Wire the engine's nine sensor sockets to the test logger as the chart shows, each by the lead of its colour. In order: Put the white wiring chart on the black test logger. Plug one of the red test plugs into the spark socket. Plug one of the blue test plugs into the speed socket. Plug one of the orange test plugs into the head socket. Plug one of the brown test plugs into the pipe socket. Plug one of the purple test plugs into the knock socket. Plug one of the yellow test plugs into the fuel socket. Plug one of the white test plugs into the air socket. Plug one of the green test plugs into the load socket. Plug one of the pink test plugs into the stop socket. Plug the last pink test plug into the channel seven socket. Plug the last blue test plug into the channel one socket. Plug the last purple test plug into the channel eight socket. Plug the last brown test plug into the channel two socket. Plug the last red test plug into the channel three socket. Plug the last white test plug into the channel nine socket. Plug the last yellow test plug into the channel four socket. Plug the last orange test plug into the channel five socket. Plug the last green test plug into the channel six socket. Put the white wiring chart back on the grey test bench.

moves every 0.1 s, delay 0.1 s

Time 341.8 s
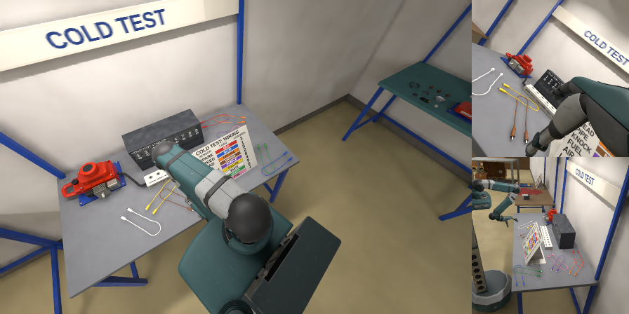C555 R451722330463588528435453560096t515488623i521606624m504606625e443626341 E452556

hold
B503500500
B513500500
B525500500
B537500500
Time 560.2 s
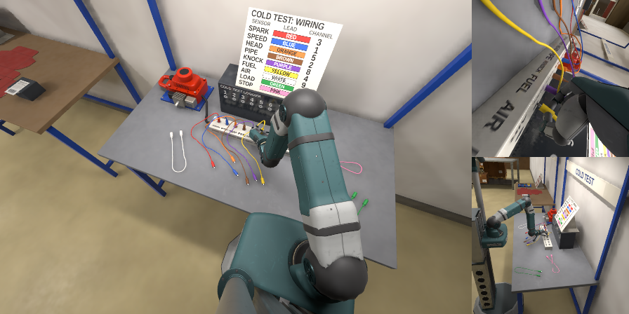C561 R534690398546537581413498550002t518534607i518556609m506545563e538580328 E521561

Rt502519489i504483488
hold
R503503502
R503502502
R503500502
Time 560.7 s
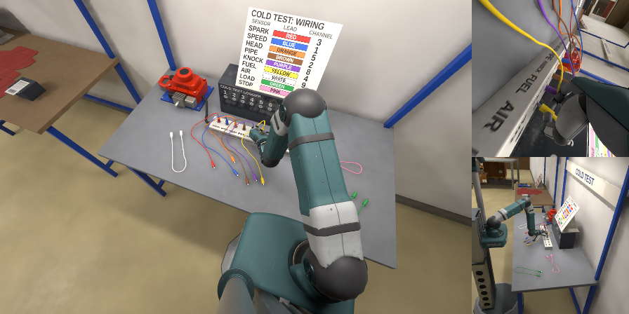C561 R534690398546538581413498550002t519534607i518556609m506545563e538580328 E521561

R504498502
R504496501
R503495501
R503495501t501517491i503484490
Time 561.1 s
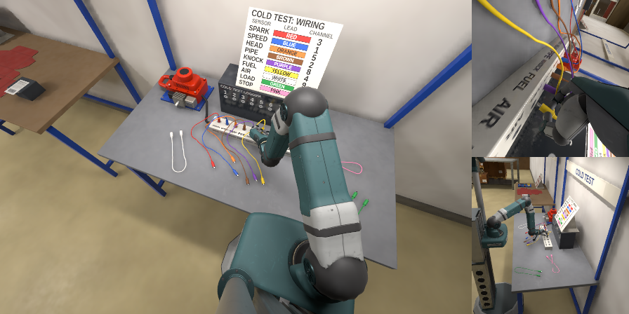C561 R534689397546538580413499550002t519534607i518556609m506545563e539578327 E521561

Rt500513494i502488493m500501499
R501499500t500510495i502491494
hold
hold
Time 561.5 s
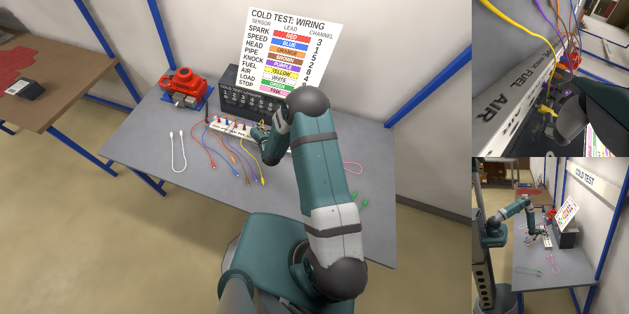C561 R535688397546538580414499550002t517534608i524556609m506545562e539577326 E521561

hold
hold
R501500500505502506500
R501501501510503511500
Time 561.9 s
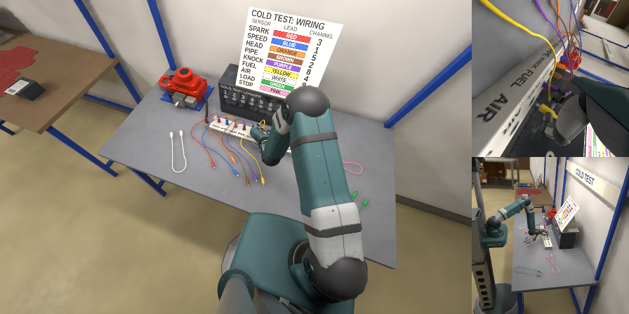C561 R535688397546538580414499550002t517534607i520556609m506546562e539577326 E521561

R501503502511503511500t501510495i501489494m500500501
R501505501509502509500t501512494i501488493
R501505500505501505500t501511494
R500505500t501509495i500490494
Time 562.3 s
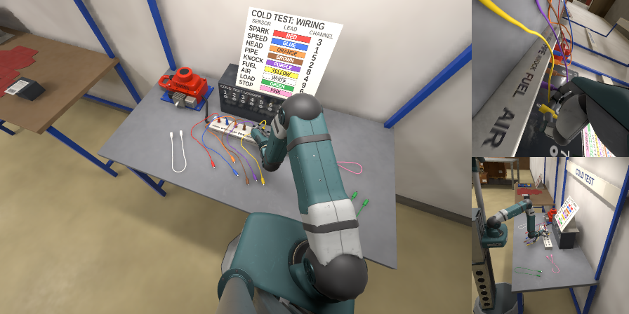C561 R535689398544533584417478552002t517534607i520556609m506546563e539585329 E521561

R500505500t501510495
R500504500
R501502500t501510495
Rt501511494i502489493
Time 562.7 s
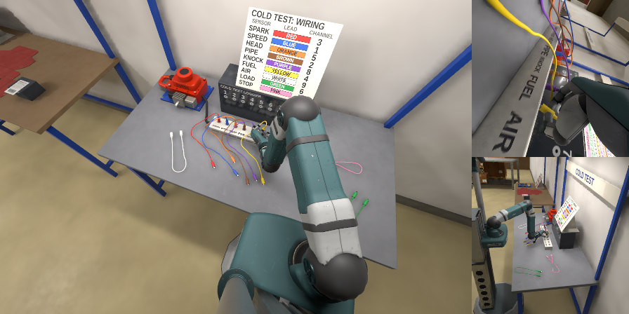C561 R535690398544533584417477552002t518534607i518556609m506546563e539588330 E521561

Rt502513493i503487492
Rt501515492i503486491
Rt502517491i504484490
R500501500t502518490i504483489
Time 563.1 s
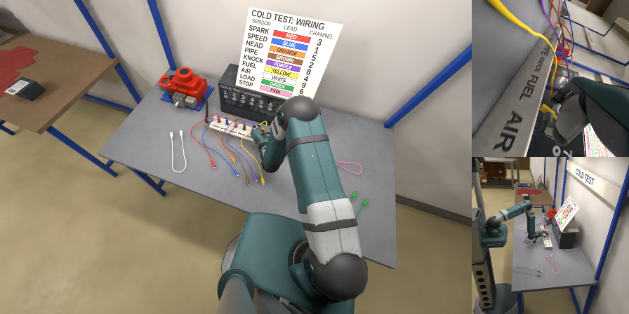C561 R535690398544533584417477552002t518534607i518556609m506546563e539588330 E521561

R500499500t502519489i504482488
R500497500
R500494500t502517490i504484489
R500491500t501512493i502488492m500500499
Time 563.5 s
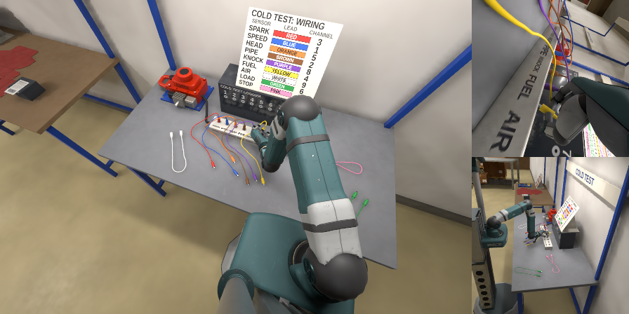C561 R535689398544533584417478552002t518534607i518556609m506546563e539587330 E521561

R501489500t501509495i502490494
R501489500
R500492500
R500494500
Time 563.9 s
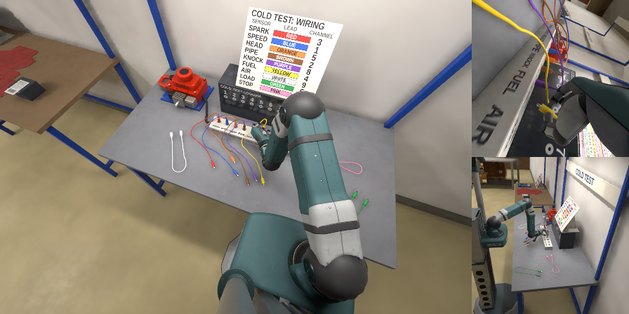C561 R535686398544533584417478552002t517534607i520556609m506546562e539583329 E521561

hold
hold
R500501500500500499500
R499503497496498491500
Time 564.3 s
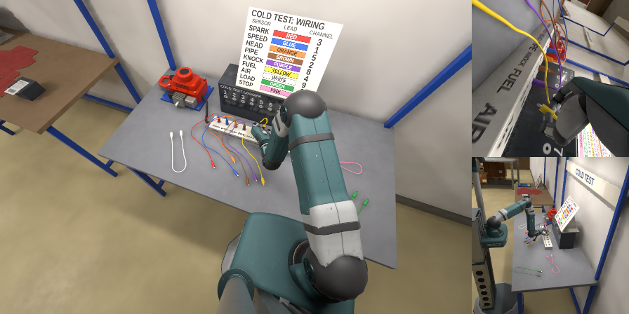C561 R535684398544533584417478552002t518534607i518556609m506546562e539582328 E521561

R497506495493496483500
R497509494492495482500t500511495i502490494m500500501
R498511496494496486500t500510495
R499508498496498492500
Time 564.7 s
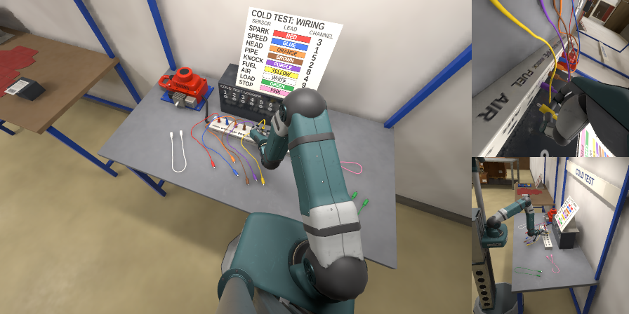C561 R534687396546530583412501548002t517534607i518556609m506546562e539580327 E521561

hold
R500500499
R500500499500500500500
hold
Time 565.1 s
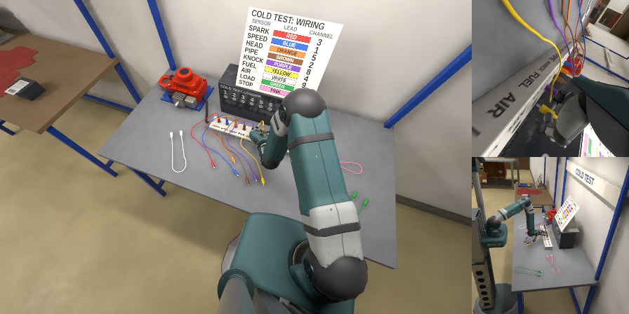C561 R534688396546530583412506547002t517534607i518556609m506546563e538580327 E521561

R500500501501500501500
R500501501503501503500
R500503501505501504500
R500504501
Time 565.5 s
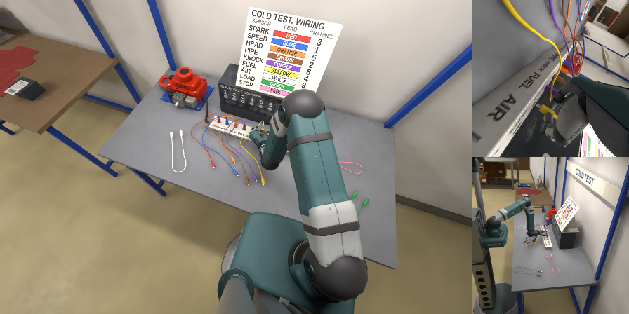C561 R534689396546529584412502547002t516534607i519556608m506546563e538581328 E521561

R500505500
R500504499
R500503499
hold
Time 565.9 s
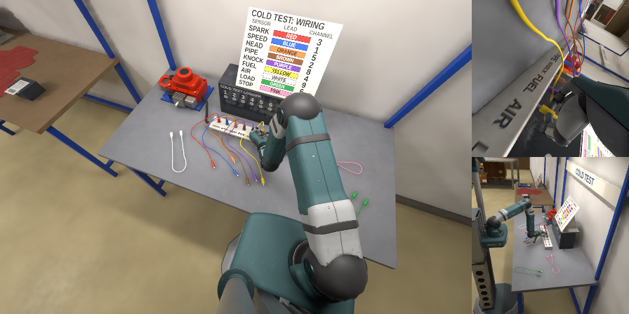C561 R534690396546528584412500548002t516534607i518556608m506546563e538584329 E521561

R500502500t501511494i502489494
Rt501513493i502487493
R500501500500500500500t502515492i503486491
Rt502517490i503484489
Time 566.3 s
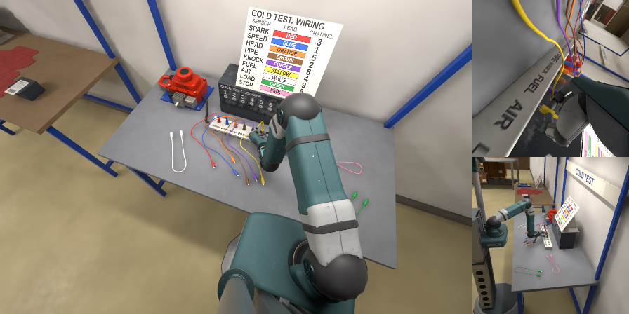C561 R534691396546528585412500548002t516534607i520556609m506546563e538584329 E521561

R500501498t503518489i502483488
R500501498t502516491i502484490
R500502498t502512493i502488492m500500499
Rt502509495i502490494
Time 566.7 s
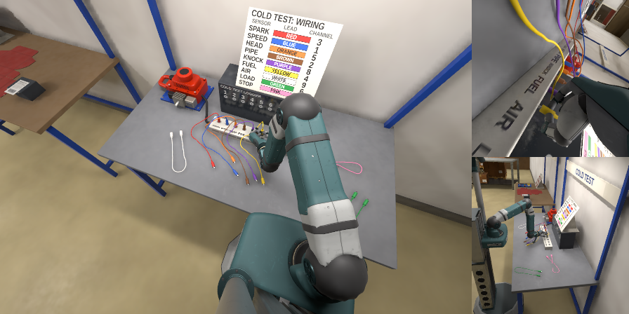C561 R534691396546528585412500548002t515534607i519556609m506546563e538584329 E521561

R501504498500500500500t502511494i502489493
R501506499t502513493i502487492
R501507499t502514492i501486491
R502506498t505516491i500484489m500500501
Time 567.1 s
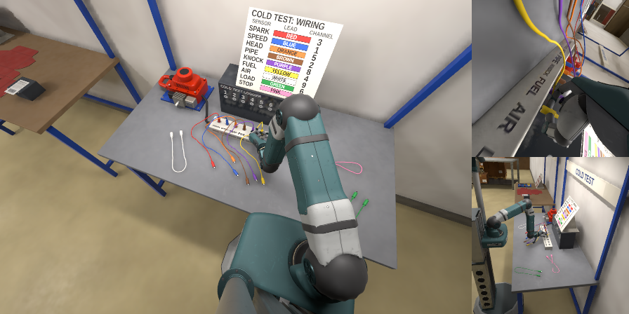C561 R534692396546527585412500548001t513535606i520557609m506546562e538586329 E521561

R501506500t506517490i503482488
R501507500t506518490i504482487
R501508500
R501507500
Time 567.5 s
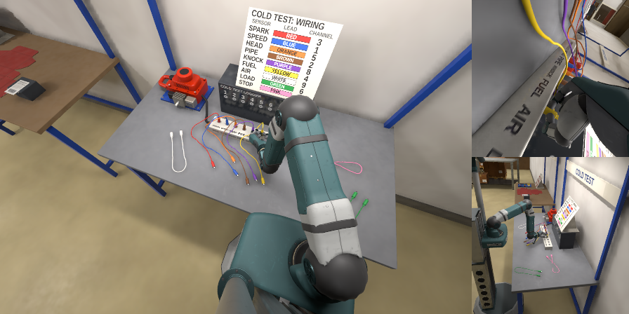C561 R534693396546527585412500548001t514535606i519557609m506546563e538587330 E521561

hold
hold
R501503500t504513494i502486492
R501501500t502504499i501496498
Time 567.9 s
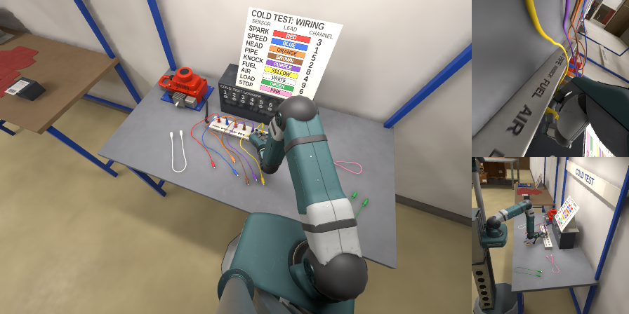C561 R534693396546527585412499548001t514535606i519557609m506546563e538588330 E521561

R500501500t499498500i499501500
R500500499t499496500i498503499
R498495494500499500500t499494500i498506499
R494487488500498500500t501491500i498511498m500499505
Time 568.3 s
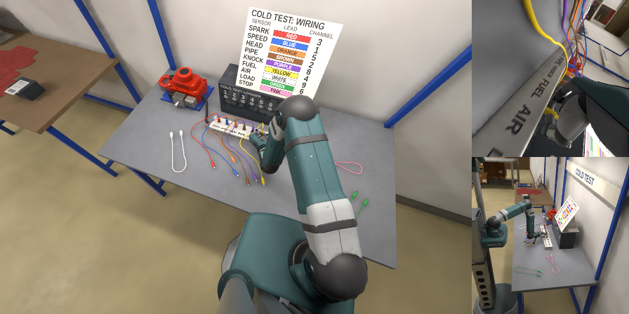C561 R534693395546528585412500548005t514532606i519559609m506546563e538587329 E521561

R492476484500498500500t503496500i499508499m500499506
R491465484500498500500i499504499m500500506
R488453490499497501500m500500506
R484445497498497502500t501501500i500499500m500499505
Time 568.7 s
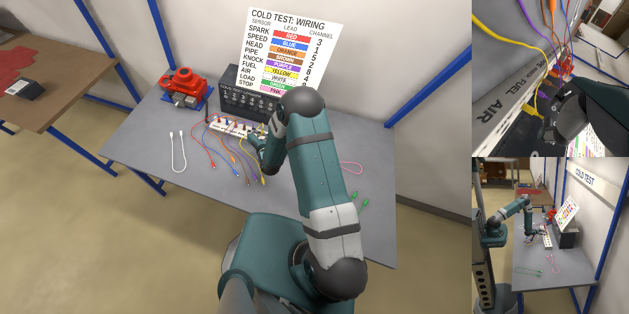C561 R530681389543528586410500545014t516527606i517568608m506545569e536577326 E521561

R477446505496497503500t501500500m500499504
R469453511494496505500
R457465514492495506500
R446476514490494507500
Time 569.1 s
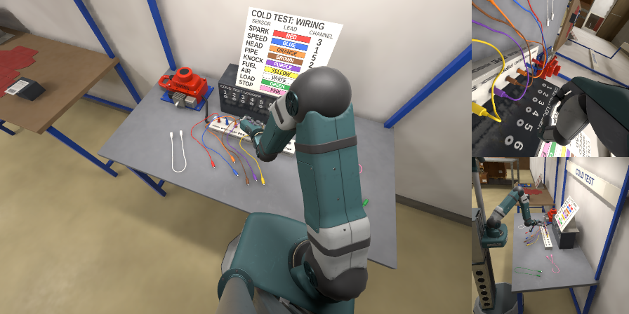C561 R519660391536536586408497540013t517527606i517567608m506544574e534556312 E521561

R440485514488494507500
R438492513488495507500
R437496512488495507500
R436498512488496506500
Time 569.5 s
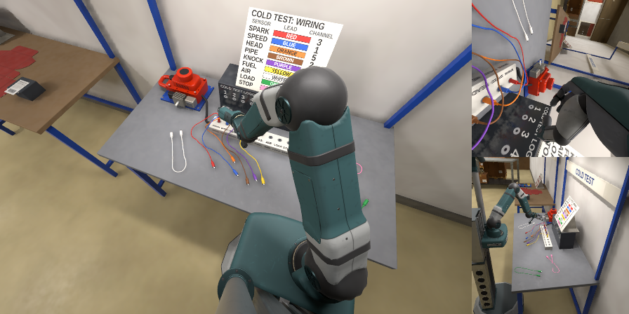C561 R494655397525553581406494533013t517527606i517567608m506544574e528550305 E521561

R435501511488496505500
R435504509488497505500
R436507507488497505500
R436510505489498504500
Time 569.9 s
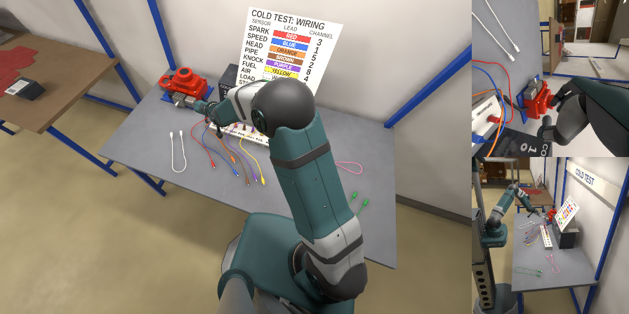C561 R467656402517569571405493530013t517527606i517567608m506544574e519556305 E521561

R436515503489498503500
R437521501489498503500
R441527498490499502500
R444531495491499502500
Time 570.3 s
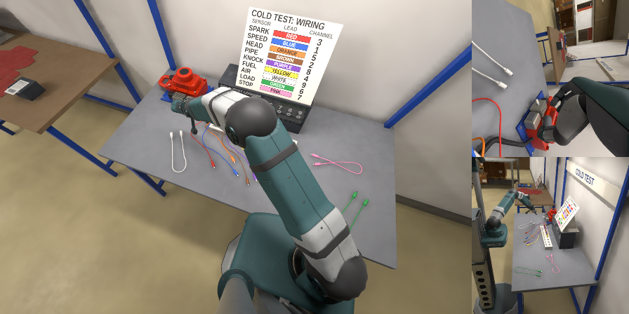C561 R441664403513580558404494529013t517527606i517567608m506544574e508569309 E521561

R446534493492499502500
R449537492493499501500
R460538494494499501500
R473538496496500501500
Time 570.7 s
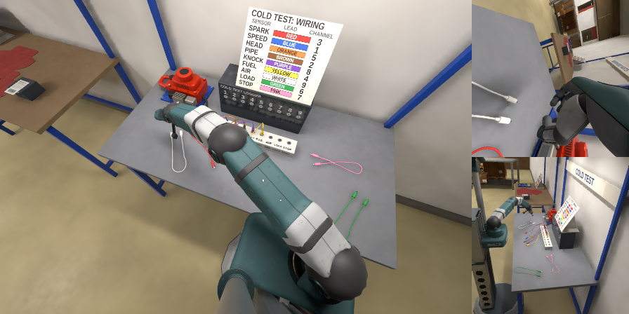C561 R421676401511587549404496528013t517527606i517567608m506544574e497591311 E521561

R486532497
R495524498
R499512499
R500504500
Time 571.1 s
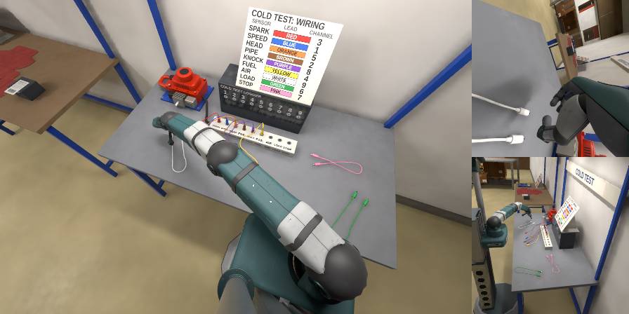C561 R414691400510589545404497528013t517527606i517567608m506544574e493609311 E521561

hold
hold
R500508500504497499500
R500516500508494499500
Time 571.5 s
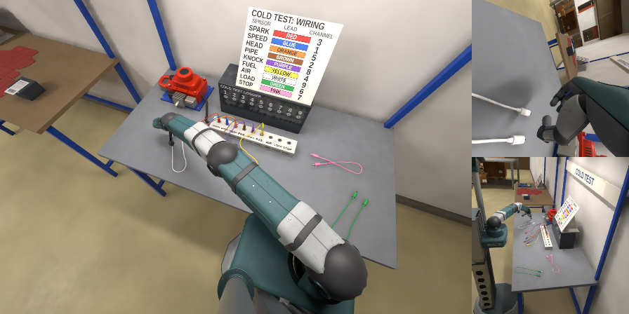C561 R414691400510588546404496527013t517527606i517567608m506544574e493610311 E521561

R501522500511492498500
R501524501513491498500
R500524501511492498500
R500525500508494498500
